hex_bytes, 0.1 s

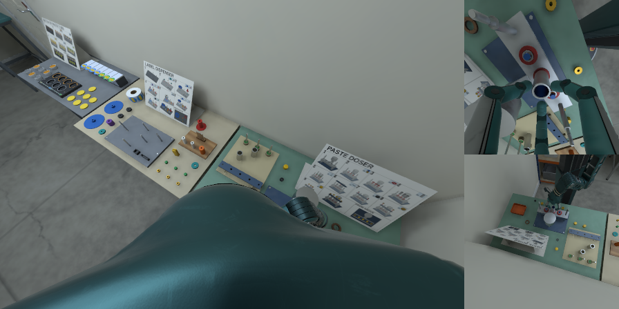R 259 670 68, 0 100 0, -100 0 3, 38, tips 0 -27 153, 23 13 153, -24 14 153. Base. Camera 842, 0 87 49, 100 0 0

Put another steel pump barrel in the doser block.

75882876B800800800B358008008007F18017FF800800800800800800
